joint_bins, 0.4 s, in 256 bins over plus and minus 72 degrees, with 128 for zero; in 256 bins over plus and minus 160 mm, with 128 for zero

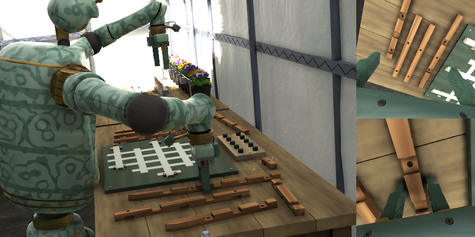R joints 87 75 -91 127 -132 95 -144, 394 -327 3, 0 0 -100, 20 98 0, 34. L joints 121 60 -86 89 153 -141 -94, 517 384 251, 0 0 -100, 1 -100 0, 110. Torso joints 236. Base. Camera -75 -1636 515, 29 93 -23, 94 -32 -10

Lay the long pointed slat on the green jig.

128 128 128 128 127 128 129 0 128 128 128 128 128 128 128 255 128 128 128 128
